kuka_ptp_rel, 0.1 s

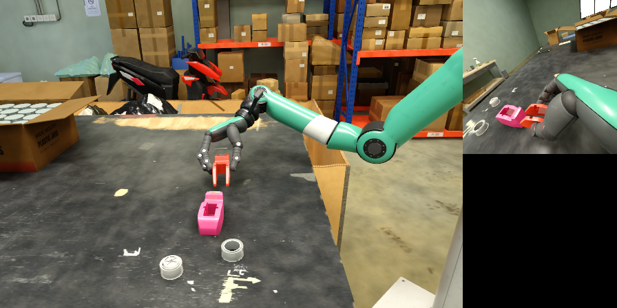R joints 69 32 79 54 -87 -1, 522 -507 84, 50 57 -65, 75 -66 -1, 42, tips 22 25 153, 30 88 155, 6 88 155. Camera 1040 174 508, -58 -70 -42, -76 65 -4

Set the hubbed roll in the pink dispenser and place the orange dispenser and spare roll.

PTP_REL {A1 0.06, A2 0.03, A3 -2.06, A4 0.20, A5 1.14, A6 -1.69}
GRIP(27.9)
